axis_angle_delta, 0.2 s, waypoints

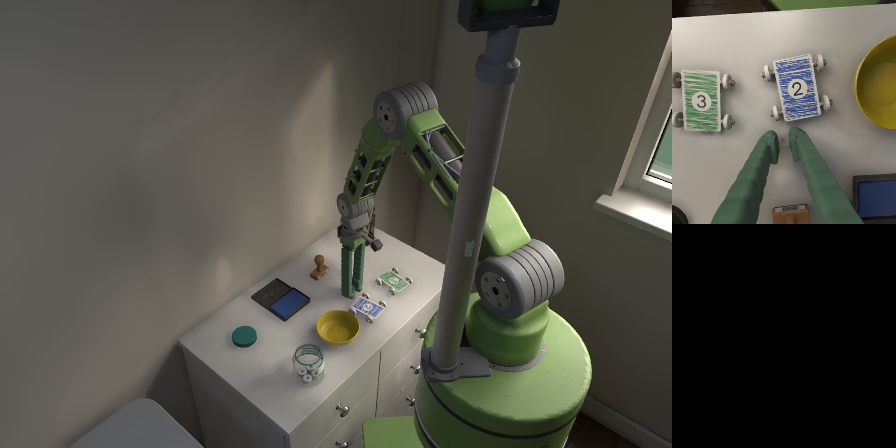R 534 273 22, 0 0 -100, -76 65 0, 16. Camera -746 409 1299, 78 -5 -63, -6 -100 1

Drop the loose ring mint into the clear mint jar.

position: -0.1 0.0 1.6; rotation: -0.50 0.68 -0.54 0.4; gripper: 1.6
